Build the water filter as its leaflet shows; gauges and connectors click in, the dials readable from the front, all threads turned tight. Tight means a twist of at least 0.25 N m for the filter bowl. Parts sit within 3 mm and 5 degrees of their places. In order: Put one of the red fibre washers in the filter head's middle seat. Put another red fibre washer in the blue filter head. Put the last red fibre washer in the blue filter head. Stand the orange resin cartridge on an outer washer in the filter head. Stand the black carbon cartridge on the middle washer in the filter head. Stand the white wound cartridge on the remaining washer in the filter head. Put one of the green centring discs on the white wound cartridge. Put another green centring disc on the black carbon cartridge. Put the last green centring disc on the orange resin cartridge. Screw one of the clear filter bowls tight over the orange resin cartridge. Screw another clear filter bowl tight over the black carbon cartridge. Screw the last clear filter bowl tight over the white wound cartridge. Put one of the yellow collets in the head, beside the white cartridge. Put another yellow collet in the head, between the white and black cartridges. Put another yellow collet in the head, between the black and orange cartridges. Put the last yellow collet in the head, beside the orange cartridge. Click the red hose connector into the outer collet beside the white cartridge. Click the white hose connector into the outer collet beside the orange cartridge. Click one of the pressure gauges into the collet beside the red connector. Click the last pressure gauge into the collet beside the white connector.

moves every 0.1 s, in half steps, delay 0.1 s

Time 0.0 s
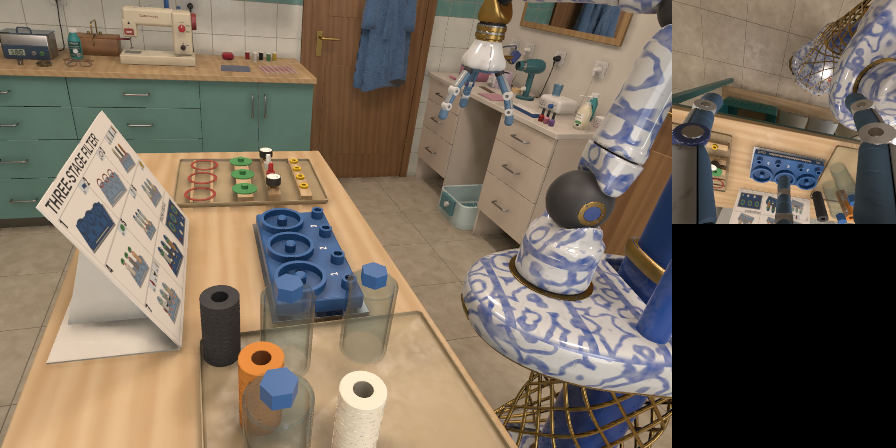C528 R578557504500600500499500400142t500418647i571541647m429541647e636495446

hold
B501498501
B503492503
B505484506
B507476508
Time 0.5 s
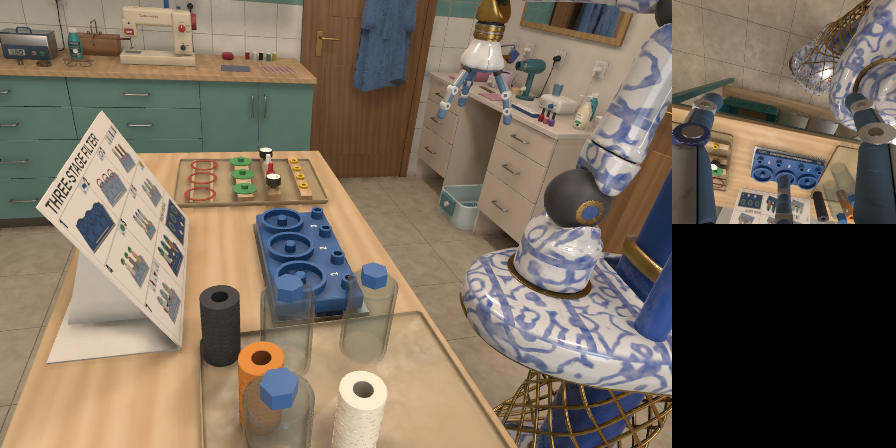C528 R576557506500600500500500400142t500418647i571541647m429541647e635495449

B510468511
B513461514
B515454517
B517448519
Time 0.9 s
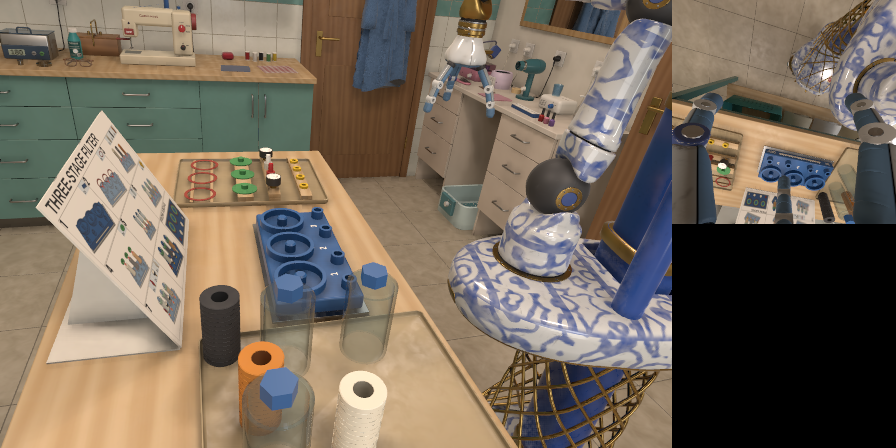C528 R569557520500600500504500400142t500418647i571541647m429541647e630495466

B519444520
B521440522
B522435523
B522433524
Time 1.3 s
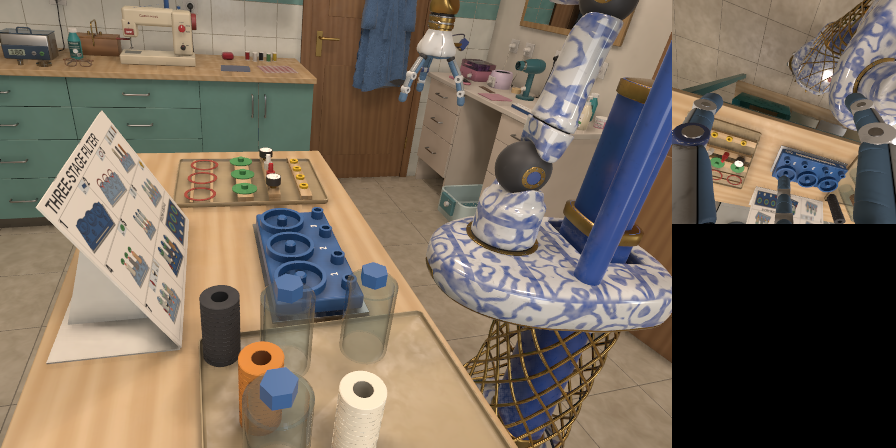C528 R555557542500600500510500401142t500418647i571541647m429541647e619495491

B523433524
B523433524
B522434524
B522434524
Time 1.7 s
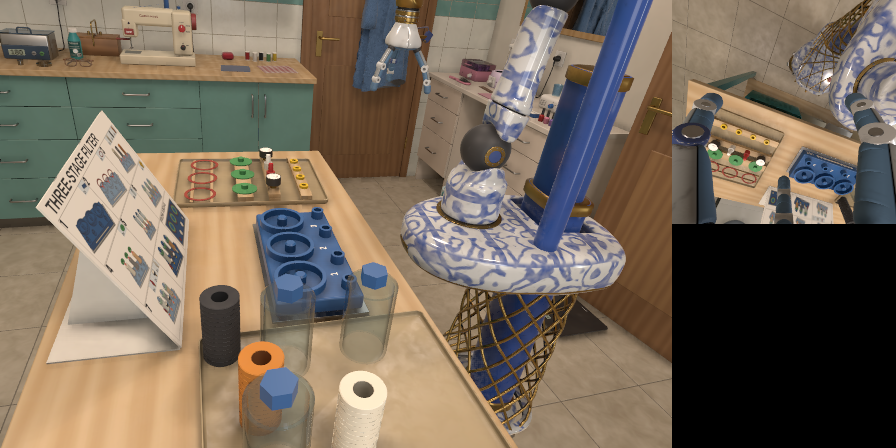C528 R538557565500600500517500402142t500418647i571541647m429541647e606495519

B521439522
B520442521
B518446519
B515452517
